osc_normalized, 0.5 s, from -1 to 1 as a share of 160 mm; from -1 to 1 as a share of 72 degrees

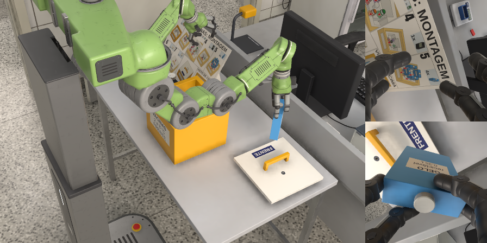R 670 -133 245, 8 -9 -99, 54 84 -3, 48, tips 19 -48 146, 18 16 146, -18 45 147, -18 -15 145. L 628 330 325, 59 14 -80, 78 -36 51, 62, tips 19 53 146, 18 -24 147, -18 -52 146, -18 24 146. Base. Camera -311 -1036 1355, 38 62 -68, 86 -51 1

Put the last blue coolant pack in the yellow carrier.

[-0.265, 0.337, 0.390, 0.024, 0.001, 0.117, 0.47, 0.000, 0.000, 0.000, 0.000, 0.000, 0.000, 0.000, 0.000, 0.000, 0.000, 0.000, 0.000, -0.001, -0.003, 0.001, 0.000, 0.000, 0.000, 0.02, 0.000, 0.000, 0.000, 0.000, 0.000, 0.000, 0.000, 0.000, 0.000, 0.000, 0.000, 0.000, 0.000, 0.000, 0.000]
